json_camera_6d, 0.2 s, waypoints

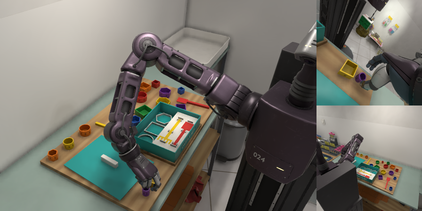R -36 244 861, -5 81 58, 88 31 -36, 39, tips 13 14 104, 20 66 106, 5 65 105, -8 33 55, -18 32 50. Base. Camera 773, 5 -81 -58
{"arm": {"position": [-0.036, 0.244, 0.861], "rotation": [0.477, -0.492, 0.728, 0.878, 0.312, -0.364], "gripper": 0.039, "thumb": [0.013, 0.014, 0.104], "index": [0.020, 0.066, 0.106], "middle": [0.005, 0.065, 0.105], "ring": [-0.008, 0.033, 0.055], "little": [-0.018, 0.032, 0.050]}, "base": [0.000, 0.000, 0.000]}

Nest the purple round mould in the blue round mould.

{"arm": {"position": [-0.037, 0.250, 0.866], "rotation": [0.477, -0.492, 0.729, 0.878, 0.312, -0.364], "gripper": 0.039, "thumb": [0.013, 0.013, 0.105], "index": [0.020, 0.065, 0.105], "middle": [0.005, 0.065, 0.105], "ring": [-0.009, 0.034, 0.055], "little": [-0.018, 0.033, 0.050]}, "base": [0.000, 0.000, 0.000]}
